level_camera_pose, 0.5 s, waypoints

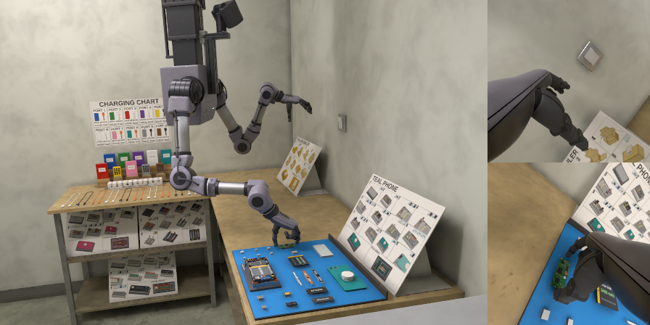R 136 634 1374, 0 100 1, 100 0 8, 47, tips 15 4 124, 24 89 126, 5 43 75, -11 40 66, -27 38 60. L 288 221 2048, 38 91 18, -92 35 18, 96, tips 15 12 123, 26 -105 124, 5 -106 125, -16 -106 122, -40 -102 103. Base. Camera 665, -1 22 98, 100 5 0
R534658594500600501600500508047t500500500i500500500m500500500r500500500l500500500 L572555762538591518408535518096t500500500i500500500m500500500r500500500l500500500 B500500500

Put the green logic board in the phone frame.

R534661594500600500600500508042t500504500i500496500m500500499
